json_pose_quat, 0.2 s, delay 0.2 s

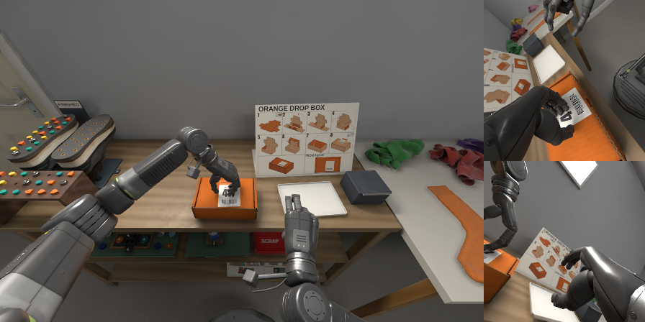R 367 -133 942, 78 -13 -61, 61 -9 79, 60, tips 15 10 124, 23 85 125, 7 84 125, -10 40 66, -21 39 59. L 485 65 887, -3 16 -99, -2 99 16, 29, tips 15 -24 124, 21 -68 125, 4 -68 125, -12 -70 122, -27 -72 109. Base. Head 0 42. Camera 87 0 1408, 73 0 -69, 0 -100 0
{"right": {"position": [0.367, -0.133, 0.942], "rotation": [0.338, 0.682, 0.585, 0.281], "gripper": 0.060, "thumb": [0.015, 0.010, 0.124], "index": [0.023, 0.085, 0.125], "middle": [0.007, 0.084, 0.125], "ring": [-0.010, 0.040, 0.066], "little": [-0.021, 0.039, 0.059]}, "left": {"position": [0.485, 0.065, 0.887], "rotation": [0.013, 0.010, -0.997, -0.079], "gripper": 0.029, "thumb": [0.015, -0.024, 0.124], "index": [0.021, -0.068, 0.125], "middle": [0.004, -0.068, 0.125], "ring": [-0.012, -0.070, 0.122], "little": [-0.027, -0.072, 0.109]}, "base": [0.000, 0.000, 0.000], "head": [0.002, 0.731]}

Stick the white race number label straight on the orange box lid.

{"right": {"gripper": 0.059, "middle": [0.007, 0.083, 0.125], "little": [-0.022, 0.039, 0.059]}, "left": {"position": [0.476, 0.066, 0.894], "rotation": [0.015, 0.010, -0.997, -0.081], "gripper": 0.031, "index": [0.021, -0.070, 0.126], "middle": [0.004, -0.069, 0.126]}}
